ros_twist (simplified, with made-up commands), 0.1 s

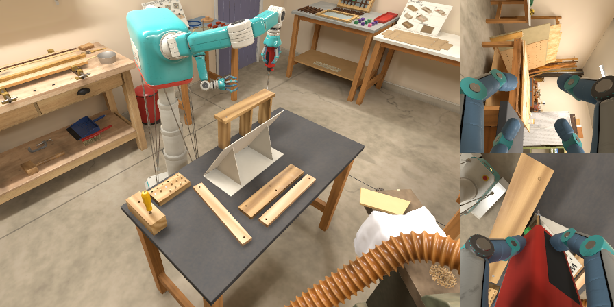R 475 -360 444, -2 0 -100, 4 -100 0, 35, tips 0 -23 122, 25 0 122, 0 25 123, -24 0 122. L 506 96 98, 96 -29 2, 19 68 71, 56, tips 0 34 123, 34 0 123, 0 -35 123, -35 0 123. Base. Camera -301 -1565 1033, 32 69 -65, 91 -42 1

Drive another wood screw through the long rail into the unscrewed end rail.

right_twist: {linear: {x: -0.009, y: -0.002, z: -0.006}, angular: {x: 0.00, y: 0.00, z: 0.00}}
right_gripper: {position: 0.020}
right_thumb: {thumb_x: 0.000, thumb_y: 0.000, thumb_z: 0.000}
right_index: {index_x: 0.000, index_y: 0.000, index_z: 0.000}
right_middle: {middle_x: 0.000, middle_y: 0.000, middle_z: 0.000}
right_ring: {ring_x: 0.000, ring_y: 0.000, ring_z: 0.000}
left_twist: {linear: {x: 0.003, y: 0.000, z: -0.002}, angular: {x: 0.00, y: 0.00, z: 0.00}}
left_gripper: {position: 0.055}
left_thumb: {thumb_x: 0.000, thumb_y: 0.000, thumb_z: 0.000}
left_index: {index_x: 0.000, index_y: 0.000, index_z: 0.000}
left_middle: {middle_x: 0.000, middle_y: 0.000, middle_z: 0.000}
left_ring: {ring_x: 0.000, ring_y: 0.000, ring_z: 0.000}
cmd_vel: {linear: {x: 0.039, y: -0.016}, angular: {z: 0.33}}
